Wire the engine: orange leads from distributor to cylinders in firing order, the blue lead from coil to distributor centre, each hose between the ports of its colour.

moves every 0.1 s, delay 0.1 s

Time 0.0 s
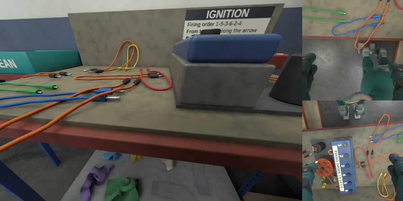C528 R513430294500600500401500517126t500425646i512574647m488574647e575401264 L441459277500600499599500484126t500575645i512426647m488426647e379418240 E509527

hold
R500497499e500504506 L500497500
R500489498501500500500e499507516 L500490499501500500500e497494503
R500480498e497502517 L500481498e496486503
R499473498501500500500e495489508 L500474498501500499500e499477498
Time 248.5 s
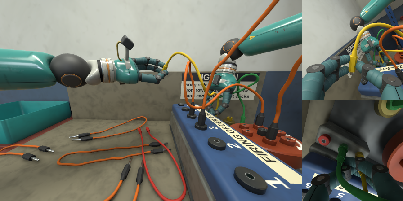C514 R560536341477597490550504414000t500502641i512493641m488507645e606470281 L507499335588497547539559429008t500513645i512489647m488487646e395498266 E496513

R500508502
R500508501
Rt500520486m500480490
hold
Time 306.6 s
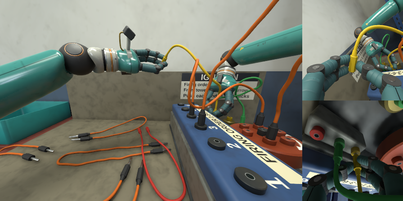C514 R560535340461586466561497421003t500495643i512516646m488513648e596477286 L508492341588497547539559429008t500513645i512489647m488487646e413525262 E496513

hold
Rt500503499i500490500m500494498 L500500501
Rt500504498m500491497
Rt500505497m500488496
Rt500508496m500488495
Rt500511494m500488494
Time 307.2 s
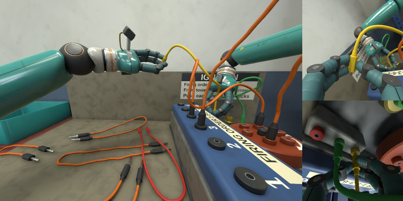C514 R560535340461586466561497421002t500493644i512514647m488510647e596477287 L508492341588497547539559429008t500513645i512489647m488487646e413525262 E496513

Rt500514493
hold
hold
hold
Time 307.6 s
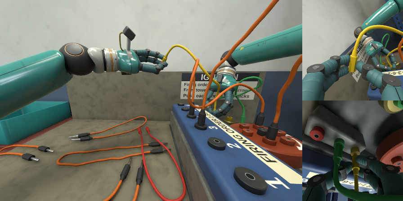C514 R560535340461586466561497421002t500493644i512514647m488509647e596477287 L508492341588497547539559429008t500513645i512489647m488487646e413525262 E496513

R496505498
R496506497
R496508497
R496509498t500505498m500501500
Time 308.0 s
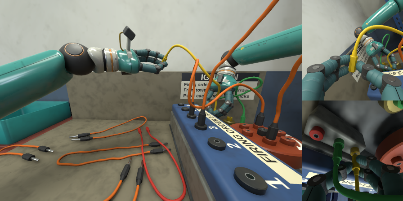C514 R560535340461586467561497421001t500493644i512514647m488509647e597477286 L508492341588497547539559430008t500513645i512489647m488487646e413525262 E496513

R496510498t500508497
R496511498t500510495
Rt500513494m500499499
Rt500514494m500497498
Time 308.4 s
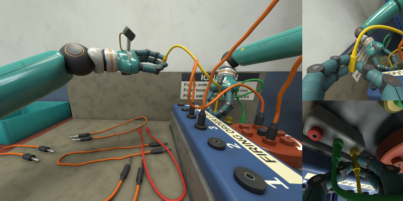C514 R560536339461586467561497421002t500494644i512514647m488512647e597478286 L508492341588497547539559429008t500513645i512489647m488487646e413525262 E496513

Rt500514494m500494497
hold
hold
Lt500489495i500510496m500507498
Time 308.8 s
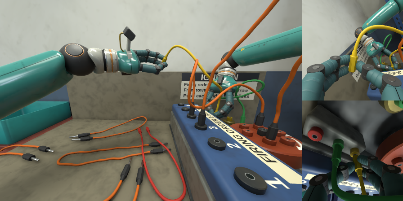C514 R560536339461586466561497421001t500497643i512517648m488514647e597478286 L508492341588497547539559429008t500513645i512489647m488487646e413525262 E496513

hold
L500499501
hold
hold
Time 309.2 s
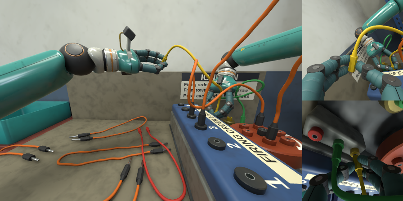C514 R560536339461586466561497421001t500497643i512517648m488514647e597478286 L508492341588497547539559429008t500513645i512489647m488486646e413525262 E496513

hold
R496508499500500498500t500499499m500492498
R496507500501500496500t500498499m500489497
R496507501502500495500m500485496
R497506501502501495500t500502498m500485496
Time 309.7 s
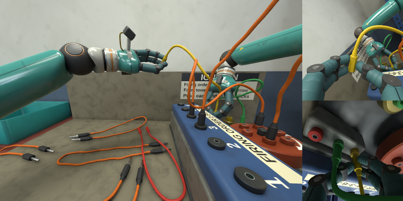C514 R560536340464587467561496421002t500494643i512516648m488511647e597477286 L508492341588497547539559429008t500513645i512489647m488486646e413525262 E496513

R497506501t500506497
Rt500508497i500492499m500491496
hold
hold
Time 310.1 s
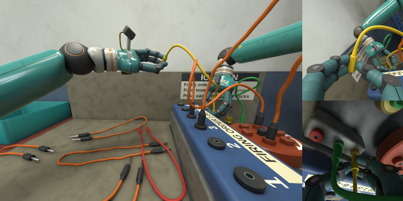C514 R560536340468590469560494420002t500491644i512514648m488507647e597476286 L508492341588497547539559430008t500513645i512489647m488486646e413525262 E496513

R498506501t500509497i500496497m500505500
Rt500512496i500493495m500508501
Rt500512496i500492494m500509501
Ri500487492
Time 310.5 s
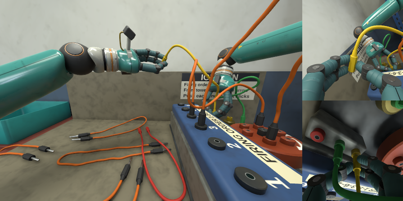C514 R560536340468590469560494420002t500495643i512517647m488513647e597476286 L508492341588497547539559429008t500513645i512489647m488486646e413525262 E496513

Ri500481492m500501500
Ri500479492m500494499
hold
hold
hold
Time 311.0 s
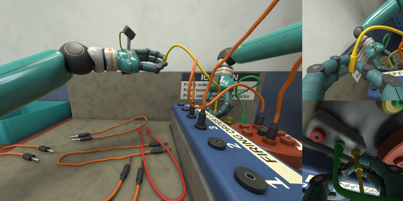C514 R560537340468590470560494420002t500497643i512517646m488514648e597476286 L508492341588497547539559430008t500513645i512489647m488486646e413525262 E496513

Rt500506496i500491501m500492498 Lt500490496m500509497
Rt500510493i500484499m500485494
Rt500513489i500483498
Rt500516487m500487494
Rt500518487m501489496
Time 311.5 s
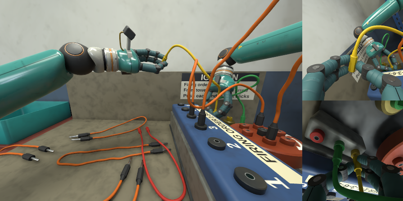C514 R560537340468590469560494420001t500496642i512516649m488511647e597476286 L508492341588497547539559430008t500513645i512489647m488486646e413525262 E496513

Ri500483495m501491496
Rt500516489m501491496
hold
hold
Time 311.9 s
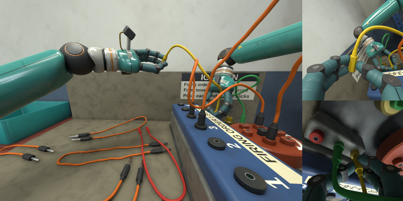C514 R560537340469590469560494420000t500497640i512517649m488512647e597476286 L508492341588497547539559429008t500513645i512489647m488486646e413525262 E496513

R496504500501501498500t500490505i500493497m500494499
R496503500502502496500
R496503500503502495500i500493498e504492498
R497504500503502495500i500496499m500494500
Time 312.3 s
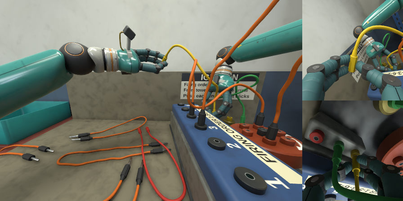C514 R560537340472592471558492419005t500490644i512515647m488508647e598475286 L508492341588497547539559429008t500513645i512489647m488486646e413525262 E496513

Rt500498501i500498499m500495500
Ri500498499m500495500
Rm500493499
Rt500509496i500490496m500490495
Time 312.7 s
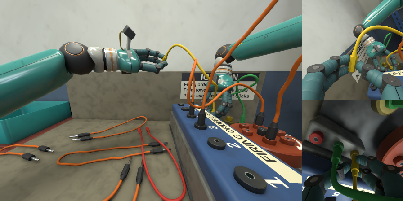C514 R560537340475593474556492418005t500488645i512514647m488506648e599472285 L508491341588497547539559430008t500513645i512489647m488486646e413525262 E496513

Rt500520490i500481492m500482490
R498502501500500500500t500528483i500475488m500477485
Rt500526484m500479487
Rt500524485m500481489
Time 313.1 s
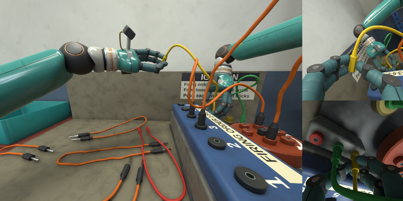C514 R560537340476594474556492418000t500493643i512514646m488500644e599472285 L508492341588497547539559429008t500513645i512489647m488486646e413525262 E496513

hold
Rm500483490
hold
R497502500503501499500
R497502499506503498500
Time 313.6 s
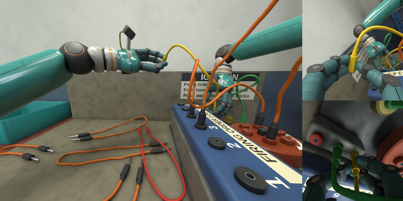C514 R560537340476594475556492417000t500493643i512514646m488499644e599472285 L508491341588497547539559430008t500513645i512489647m488486646e413525262 E496513

R498502498508504497500
R498502498508504497500
R498502498507503497500
R498503498507503498500
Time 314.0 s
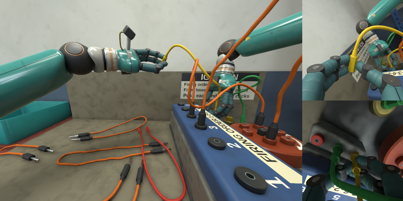C514 R560537339481597486551498414000t500494643i512514646m488498644e604469282 L508492341588497547539559429008t500513645i512489647m488486646e413525262 E496513

R498503499505502499500
hold
hold
hold
hold
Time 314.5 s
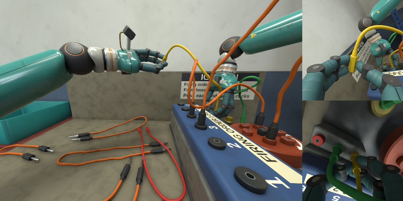C514 R560537339482598492549502413000t500494642i512514646m488498644e607468280 L508492341588497547539559430008t500513645i512489647m488486646e413525262 E496513

hold
L500501501
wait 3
R498504501
R498506501
R497508501
R497509502
hold
R497509501
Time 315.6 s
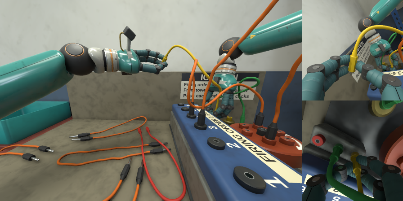C514 R560537339483598492549502413000t500495642i512514646m488498644e607468280 L508492341588497547539559430008t500513645i512489647m488486646e413525262 E496513

hold
hold
R497508501
hold
hold
L499499502
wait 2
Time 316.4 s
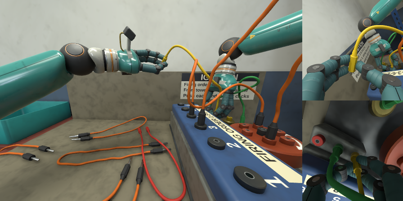C514 R560537339483598492549502413000t500495642i512514646m488498643e607468280 L508492342588497547539559429008t500513645i512489647m488486646e413525262 E496513

hold
R497510501500500500500
R497511501499500498500
R497512501498499498500
R498513501498499498500
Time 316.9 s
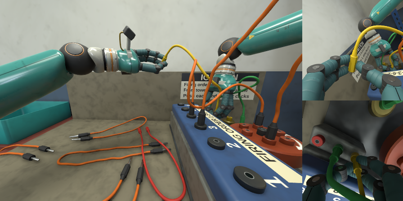C514 R560538339484598492549500413000t500495642i512514646m488498643e606468281 L508492342588497547539559430008t500513645i512489647m488486646e413525263 E496513

R498513500499500499500
hold
hold
hold
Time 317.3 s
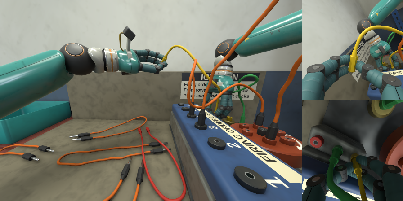C514 R560539339487599490549498413000t500495641i512514646m488498643e604468282 L508492342588497547539559429008t500513645i512489647m488486646e413525262 E496513

R499509500
R499508500
R499506500
R499503500
R499501500
R499500500
